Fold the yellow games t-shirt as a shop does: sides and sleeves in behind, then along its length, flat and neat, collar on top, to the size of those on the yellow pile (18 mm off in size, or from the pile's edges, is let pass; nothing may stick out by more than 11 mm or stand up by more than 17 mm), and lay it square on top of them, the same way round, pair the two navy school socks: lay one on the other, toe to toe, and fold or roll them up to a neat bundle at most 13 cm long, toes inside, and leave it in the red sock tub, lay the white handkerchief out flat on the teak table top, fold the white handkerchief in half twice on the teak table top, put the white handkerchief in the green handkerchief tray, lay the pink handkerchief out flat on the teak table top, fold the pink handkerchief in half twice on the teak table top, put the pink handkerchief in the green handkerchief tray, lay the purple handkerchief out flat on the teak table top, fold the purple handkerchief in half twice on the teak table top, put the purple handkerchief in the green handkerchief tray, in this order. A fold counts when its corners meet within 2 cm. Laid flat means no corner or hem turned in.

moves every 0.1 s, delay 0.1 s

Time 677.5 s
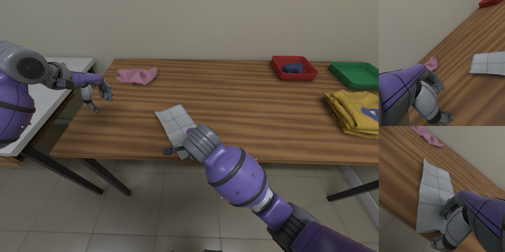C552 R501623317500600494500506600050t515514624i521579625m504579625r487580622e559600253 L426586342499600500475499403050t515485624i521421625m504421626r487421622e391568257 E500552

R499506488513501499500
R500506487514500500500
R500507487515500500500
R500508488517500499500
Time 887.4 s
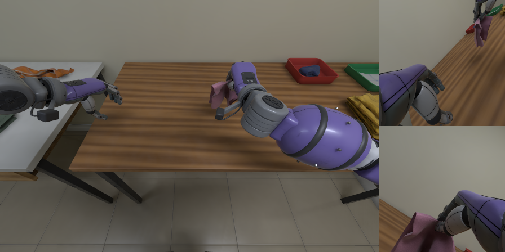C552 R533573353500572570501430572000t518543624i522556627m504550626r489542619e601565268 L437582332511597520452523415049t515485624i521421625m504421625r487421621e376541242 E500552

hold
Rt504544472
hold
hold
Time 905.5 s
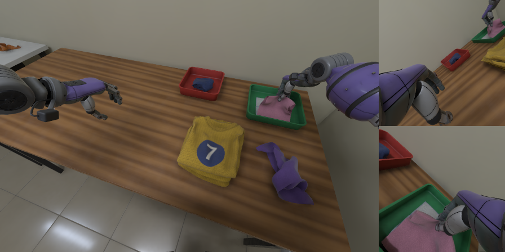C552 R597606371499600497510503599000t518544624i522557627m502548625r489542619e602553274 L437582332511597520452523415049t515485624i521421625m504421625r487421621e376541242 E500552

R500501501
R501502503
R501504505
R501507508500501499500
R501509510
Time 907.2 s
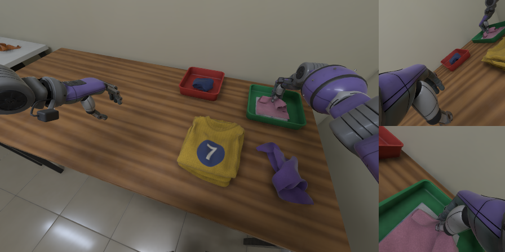C552 R600618383500600496515504599000t517544624i522557627m502548625r489542619e582553290 L437582332511597520452523415049t515485624i521421625m504421625r487421621e376541242 E500552

hold
hold
hold
R501501501504499499500t504539477i496469485m503490494r499502500
R501501501508498499500t501521489i498482492m502499497r499509502
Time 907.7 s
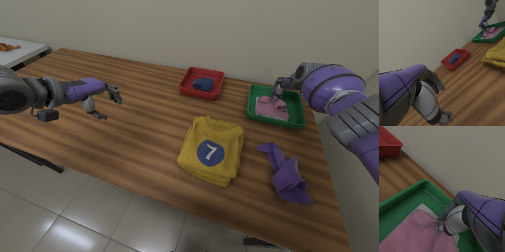C552 R600618383500600496516504599000t517544624i522557627m502548625r489542619e582553290 L437582332511597520452523415049t515485624i521421625m504421625r487421621e376541242 E500552

R501500501508498499500t498498498i499498497m502508500r498516503
R500499502507498499500t497497500i498495498m502503500r499507502
R499499502507498499500t497491501i497500498m501507501r500508501
R500500501507498500500t498491501m501505500
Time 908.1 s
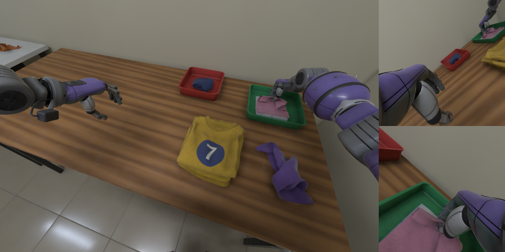C552 R600618384501600507513493599000t516542623i522557626m504554625r487554621e588557285 L437582332511597520452523415049t515485624i521421625m504421625r487421621e376541242 E500552

R501499502506499500500t499486500i499508498m501511500r500510500
R500499502506499499500t500497500i500503500m500502500r500503500
R499498502506498499500t501496500i501506500m499505500r500506500
R500499501505498500500t501498500i501504501m499503500r500504500
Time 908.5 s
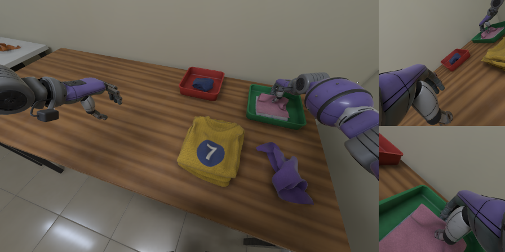C552 R600618386502599516511484598016t514530624i520561624m505562625r487561621e591560281 L437582332511597520452523415049t515485624i521421625m504421625r487421621e376541242 E500552

R500499502t500493500i500508500m500508500r500508500
R500500503501500500500
R501500505t500496500i500504500
R502500506
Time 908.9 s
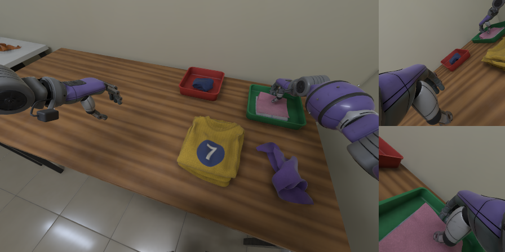C552 R600617387502598521509479597027t515526624i521568625m504568625r488568621e592560280 L437582332511597520452523415049t515485624i521421625m504421625r487421621e376541242 E500552

R502499507
R502500506
R502500504
hold
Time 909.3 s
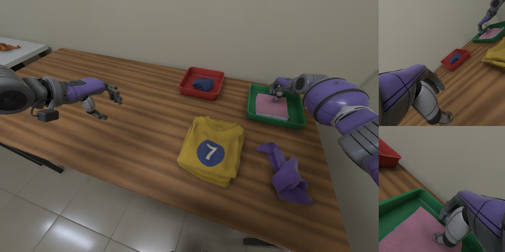C552 R601617389502598521509479597030t515524624i521569625m504569625r488569621e588559284 L437582332511597520452523415049t515485624i521421625m504421625r487421621e376541242 E500552

hold
hold
R500497500r500501500
R500494500t500499500i500501500m500501500
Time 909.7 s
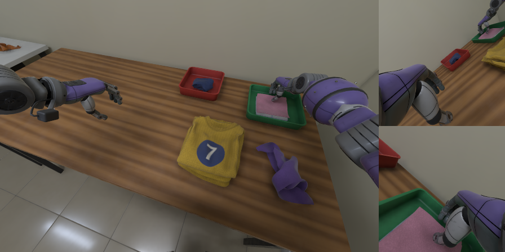C552 R601617390502598521509479597030t515524624i521569625m504569625r488569621e587559285 L437582332511597520452523415049t515485624i521421625m504421625r487421621e376541242 E500552

R500492499
R500492499i500502500m500502500r500501500
R499490498t500499500i500501500m500501500
R499488498t500498500i500501500m500501500r500502500
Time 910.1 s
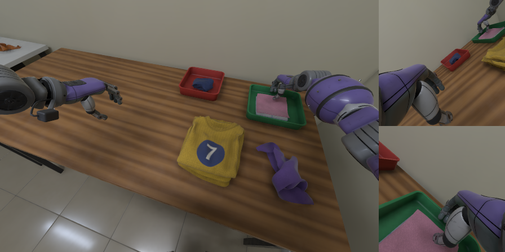C552 R601614389502598521509479597032t515524624i521571625m504571625r487571621e589558283 L437582332511597520452523415049t515485624i521421625m504421625r487421621e376541242 E500552

R500487497i500501500m500501500
R499485497t500498500i500502500m500502500r500502500e512493495
R496482496499497500500
R493480494498494500500t500498500i500502500m500502500r500502500
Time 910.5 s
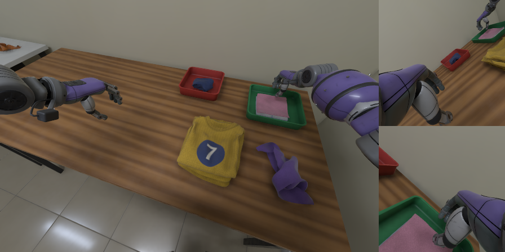C552 R600608388503598520509479597036t515522624i521572625m504572625r487573621e594556281 L437582332511597520452523415049t515485624i521421625m504421625r487421621e376541242 E500552

R486476492497493500500
R479475489496492500500t500497500i500503500m500502500r500503500
R472473486496491500500i500502500m500502500r500502500
R467474485496491501500t500497500i500502500m500503500r500502500
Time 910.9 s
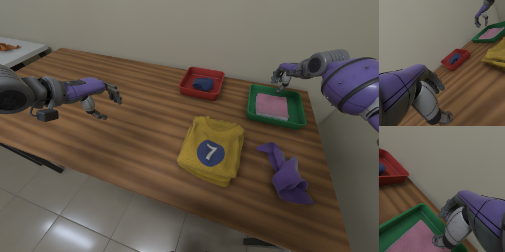C552 R593598384501599516498484599040t514519624i521575625m504574625r487575621e599553278 L437582332511597520452523415049t515485624i521421625m504421625r487421621e376541242 E500552

R464477485496491501500i500502500r500502500
R461481486496490500500
R461488487496489500500t501499500
R460492487497488500500t501499500i500501500m500501500r500501500
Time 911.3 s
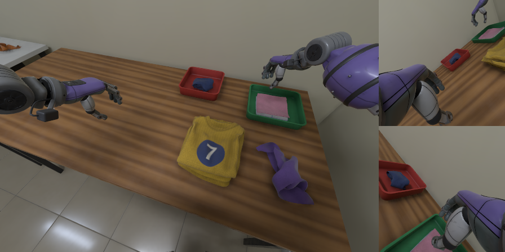C552 R578588377499599511484489598045t514517624i521577625m504577625r487577621e602550276 L437582332511597520452523415049t515485624i521421625m504421625r487421621e376541242 E500552

R459494488497488500500e496498505
R457494488497488499500t500499500e494496507
R456495489498488499500e492498509
R455496489498488499500t500499500i500501500m500501500r500501500
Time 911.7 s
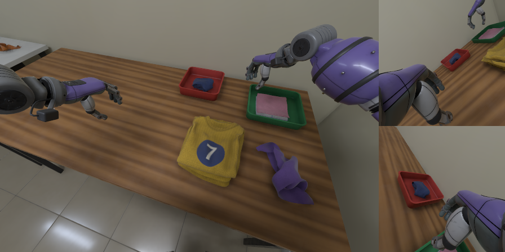C552 R560586372499600507467493594046t515516624i521578625m504578625r487578621e600550278 L437582332511597520452523415049t515485624i521421625m504421625r487421621e376541242 E500552

R454497490498489500500
R455496491498490500500t500499500
R456498491498490499500
R456498492498490499500t500499500
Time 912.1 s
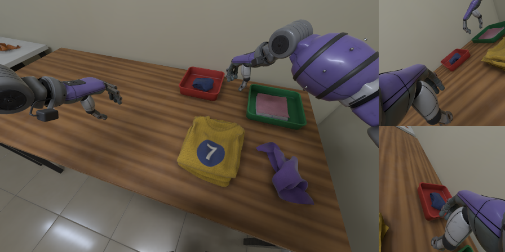C552 R540584367499600504452496588048t515516624i521578625m504579625r487579621e595550283 L437582332511597520452523415049t515485624i521421625m504421625r487421621e376541242 E500552

R459498493498491499500
R462498493498493500500e483497512
R464499493499493500500
R468500495499494500500t500499500i500501500m500501500r500501500
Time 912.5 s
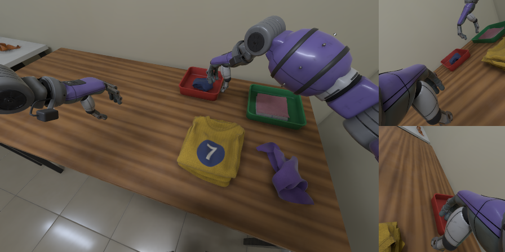C552 R523584364500600502442498581048t515515624i521578625m504579625r487579621e587550289 L437582332511597520452523415049t515485624i521421625m504421625r487421621e376541242 E500552

R471500496499494500500
R476499496499495500500
R486500497
hold
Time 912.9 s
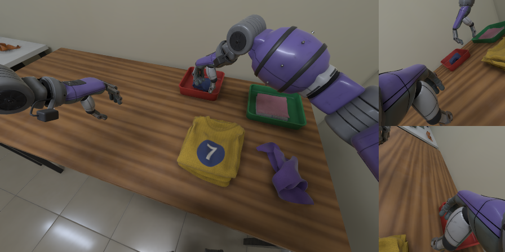C552 R512584362500600500435500576050t515514624i521579625m504579625r487580621e580550292 L437582332511597520452523415049t515485624i521421625m504421625r487421621e376541242 E500552

R500500500500500500500
R500500500
hold
B498501494
B494503483
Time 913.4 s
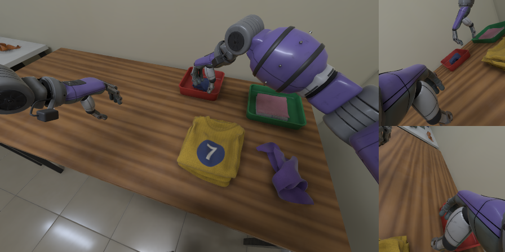C552 R511584362500600500435500576050t515514624i521579625m504580625r487580621e579550293 L437582332511597520452523415049t515485624i521421625m504421625r487421621e376541242 E500552

B490505469
B486507458
B483509448
B480511438
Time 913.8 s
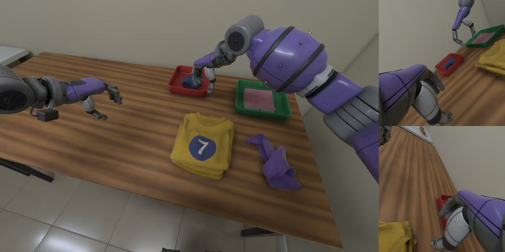C552 R511584362500600500435500576050t515514624i521579625m504580625r487580621e578550295 L437582332511597520452522415049t515485624i521421625m504421625r487421621e375541240 E500552

B478513431
B477514426
B476514423
B475514421
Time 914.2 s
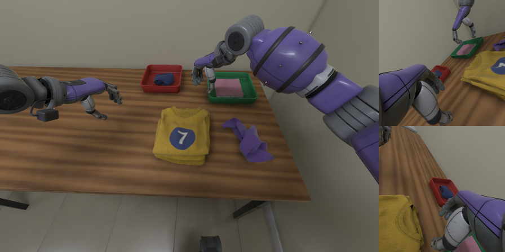C552 R511584362500600500435500576050t515514624i521579625m504580625r487580621e577550296 L437582332511597520452522415049t515485624i521421625m504421625r487421621e375541239 E500552

B476514424
B476514424
B478512431
B480511437
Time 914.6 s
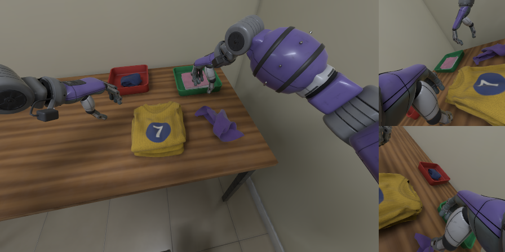C552 R511584362500600500435500576050t515514624i521579625m504580625r487580621e578550296 L437582332511597520452522415049t515485624i521421625m504421625r487421621e375541240 E500552

B483510446
B486508456
B490505469
B494503480
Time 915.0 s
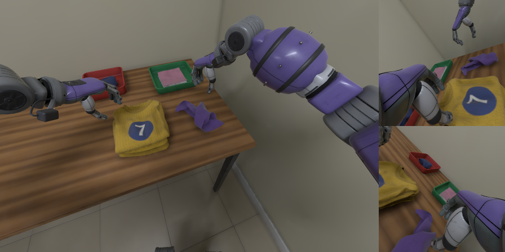C552 R511584362500600500435500576050t515514624i521579625m504580625r487580621e579550294 L437582332511597520452522415049t515485624i521421625m504421625r487421621e376541241 E500552

hold
hold
hold
hold
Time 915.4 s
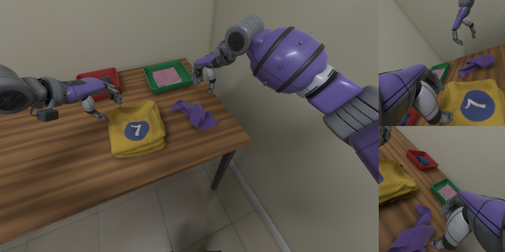C552 R511584362500600500435500576050t515514624i521579625m504580625r487580621e579550292 L437582332511597520452523415049t515485624i521421625m504421625r487421621e376541242 E500552

hold
R505504496500497500500
R511508493500494499500
R516511491499492499500
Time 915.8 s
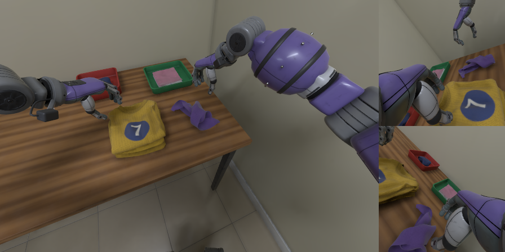C552 R513585361500600500433500574050t515514624i521579625m504580625r487580621e580550292 L437582332511597520452523415049t515485624i521421625m504421625r487421621e376541242 E500552

R517512490499491499500
R518515488499490499500
R519516487499488499500
R519518488499487499500
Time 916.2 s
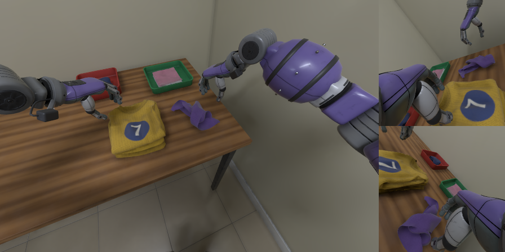C552 R520590356502600499423502564050t515514624i521579625m504580625r487580621e586553288 L437582332511597520452523415049t515485624i521421625m504421625r487421621e376541242 E500552

R520519489499486499500
R518520489499485499500
R516520490499484498500
R513521492498484498500
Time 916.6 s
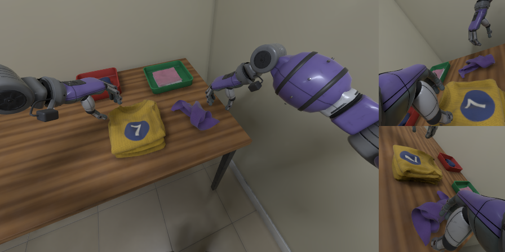C552 R528599351504600499412504546050t515514624i521579625m504580625r487580621e591556284 L437582332511597520452523415049t515485624i521421625m504421625r487421621e376541242 E500552

R510521495498484498500
R505521498499486499500
R502520500500488499500
R499518502500491499500
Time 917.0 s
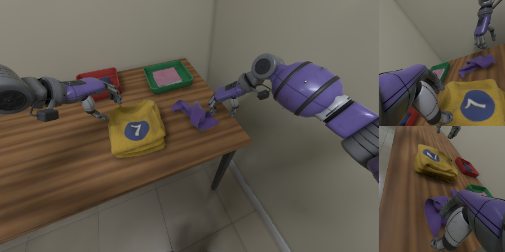C552 R532608350506600498404506526050t515514624i521579625m504580625r487580621e589558283 L437582332511597520452523415049t515485624i521421625m504421625r487421621e376541242 E500552

R498518503500493499500
R497518503500493500500
R498517503500494500500
R498515503500496500500
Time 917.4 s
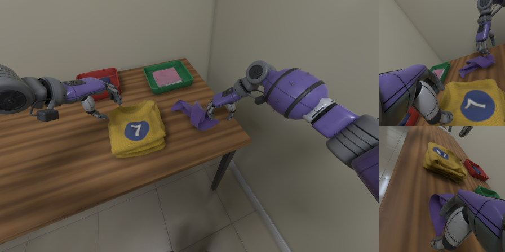C552 R531615351507600499401507514050t515514624i521579625m504580625r487580621e584561285 L437582332511597520452523415049t515485624i521421625m504421625r487421621e376541242 E500552

R498512502500497500500
R498511501
R498510501
R499508501
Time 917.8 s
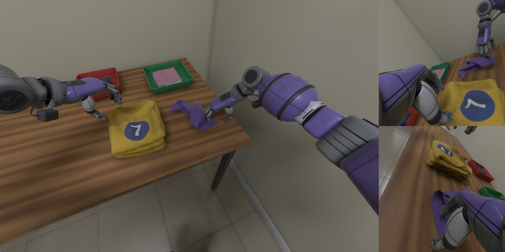C552 R530621352507600499401507511050t515514624i521579625m504580625r487580621e581563286 L437582332511597520452523415049t515485624i521421625m504421625r487421621e376541242 E500552

R500506500
hold
hold
R500502500
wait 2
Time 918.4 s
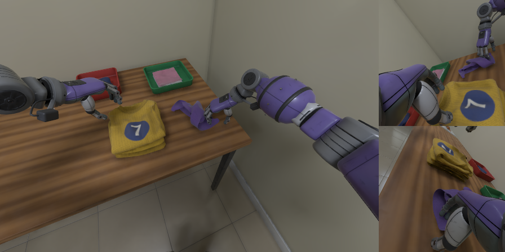C552 R530622352506600500401506511050t515514624i521579625m504579625r487580621e580564286 L437582332511597520452523415049t515485624i521421625m504421625r487421621e376541242 E500552

Rm500501501
R501502499
R501503498499501499500
R501503497499502499500m500502501e504498499
R501503495499503499500
R502503492500505499500
R502504490500506499500
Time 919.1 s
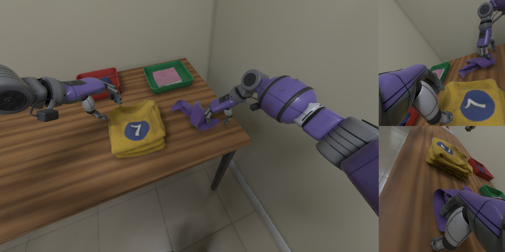C552 R530622351507600499401507513050t515514624i521579625m504579625r487580621e581563286 L437582332511597520452523415049t515485624i521421625m504421625r487421621e376541242 E500552

R503504488499507499500
R502503486499509499500
R502503484499511499500
R502504483499512500500
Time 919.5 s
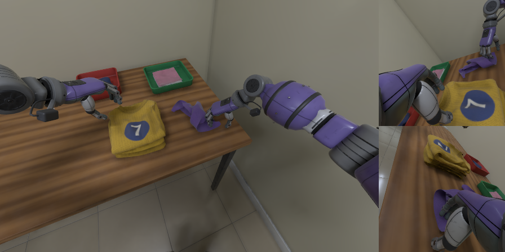C552 R530622347507600499403507524050t515514624i521579625m504579625r487580621e588564281 L437582332511597520452523415049t515485624i521421625m504421625r487421621e376541242 E500552

R503504482499514500500
R502503481499515499500
R501503480499516499500m501501501
R501504480499516500500
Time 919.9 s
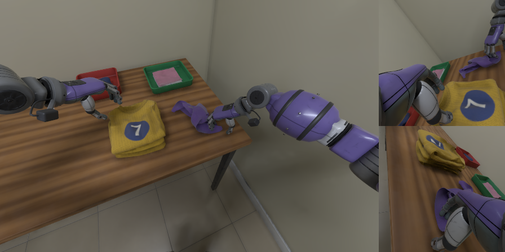C552 R531622340507600498410507543050t515514624i521579625m504580625r487580621e595565275 L437582332511597520452523415049t515485624i521421625m504421625r487421621e376541242 E500552

R500504480499517500500
R500503481498516499500
R500503481498516499500
R500503482499515500500m500500501e508501489
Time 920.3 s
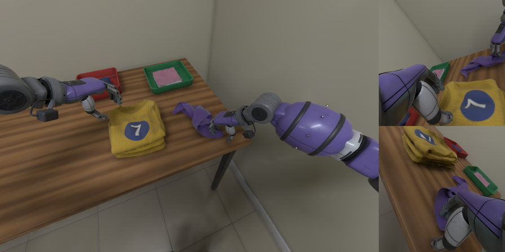C552 R531622332506600497422507563051t515514624i521579625m504580625r487580621e600566268 L437582332511597520452523415049t515485624i521421625m504421625r487421621e376541242 E500552

R500503483499513500500
R499503485499512500500
R500504487500511500500m500499501
R501506486504509503500
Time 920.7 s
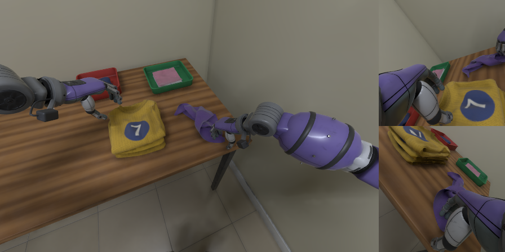C552 R530622326504600496436506577051t515514624i521579625m504581626r487580621e603567264 L437582332511597520452523415049t515485624i521421625m504421625r487421621e376541242 E500552

R501507487507508505500
R501506491504505504500
Rm500498501
R501504498
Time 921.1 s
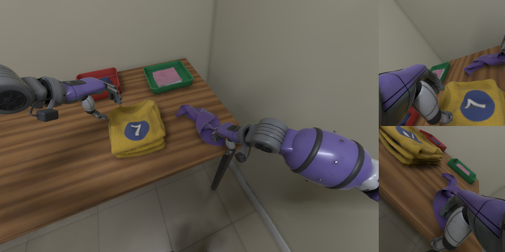C552 R530623322498600504445496584051t515514624i521579625m504581626r487580621e606569257 L437582332511597520452523415049t515485624i521421625m504421625r487421621e376541242 E500552

hold
R501505497500501500500m501498500
R502507492504503503500
R502509486508505506500
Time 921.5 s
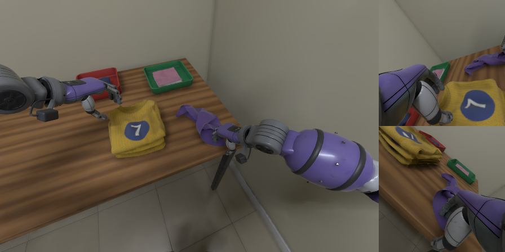C552 R530623322498600505446495584051t515514624i521579625m504581626r487580621e606569256 L437582332511597520452523415049t515485624i521421625m504421625r487421621e376541242 E500552

R502509484512505508500m500497500
R502510485514504509500
R501510487514502509500m500496500
R501509488514501509500m500495500
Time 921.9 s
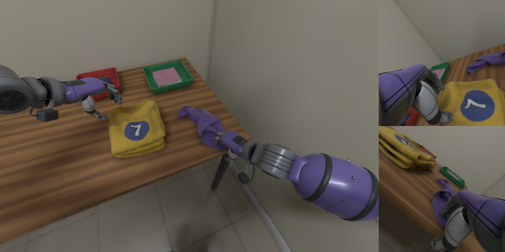C552 R530625317488597523453474584051t515514624i521579625m504581625r487580621e609572244 L437582332511597520452523415049t515485624i521421625m504421625r487421621e376541242 E500552

R501509488515500509500
R501509489515500509500
R500508491515500508500m500495499
R500508493515500508500m500495499
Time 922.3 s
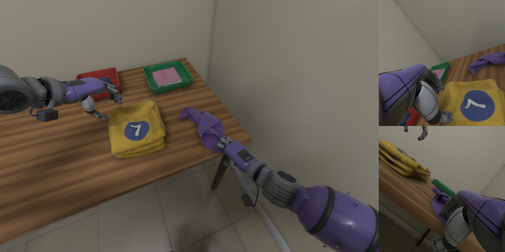C552 R530627314475586544458449576051t515514624i521579625m504580626r487580621e606580226 L437582332511597520452523415049t515485624i521421625m504421625r487421621e376541242 E500552

R501508494514500508500
R502508495513501507500
R502508496513501507500e434527463
R501507497511501506500e440520476
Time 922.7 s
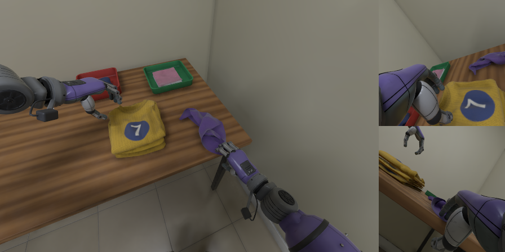C552 R530629312466572561465430563050t515514624i521579625m504579625r487580621e587593204 L437582332511597520452523415049t515485624i521421625m504421625r487421621e376541242 E500552

R500505498506501504500e464511489
hold
R501502500500500500500
hold
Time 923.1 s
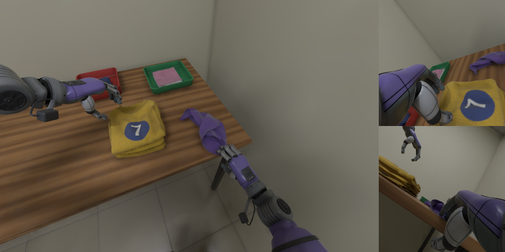C552 R530630312462562568470422555051t515514624i521580625m504580625r487580621e571598198 L437582332511597520452523415049t515485624i521421625m504421625r487421621e376541242 E500552

hold
R500500500500501500500
R500498500501501500500t500503500i500497500m500497500r500497500
R503497500t500505500m500498500r500494500
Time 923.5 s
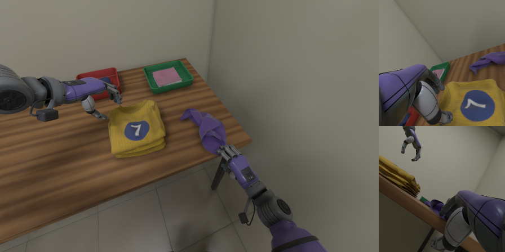C552 R530630312463562569470422555050t515514624i521580625m504579625r487580621e571598198 L437582332511597520452523415049t515485624i521421625m504421625r487421621e376541242 E500552

R506497500t501515498i500492499m500496499r500494500
R508497499t500503500i500497500m500497500r500498500
R507498499t500509499i500494500m500496500r500496500
R504499500t499497501i500500501m500499501r500498500
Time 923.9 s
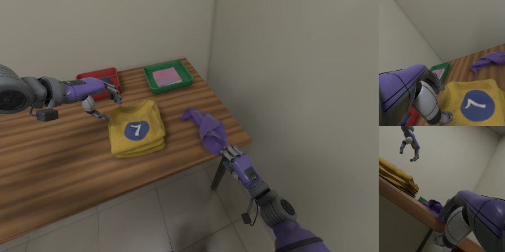C552 R532629311463562569470421554036t515523624i521574625m504575625r487575621e572597197 L437582332511597520452523415049t515485624i521421625m504421625r487421621e376541242 E500552

R501500501t500501501i500496500m500495500r500495500
R499499502t500498501i500499500m500498500
R499498502t501511498i500493499m500496499r500495500
R499498502t500502500i500498500m500498500r500498500
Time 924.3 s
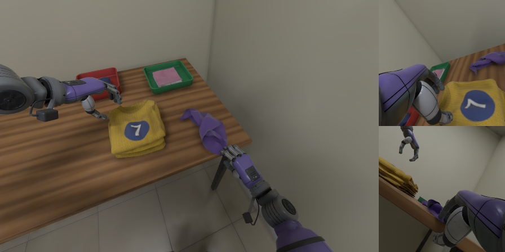C552 R533628312463562569470421554032t515524624i521570625m504572625r487569621e573597197 L437582332511597520452523415049t515485624i521421625m504421625r487421621e376541242 E500552

R499497502t500503500i500496500m500495500r500495500
R499497502t499501501i500497500
R499497502i500496500m500495500r500495500
R499498502t500504500i500496500m500495500r500496500
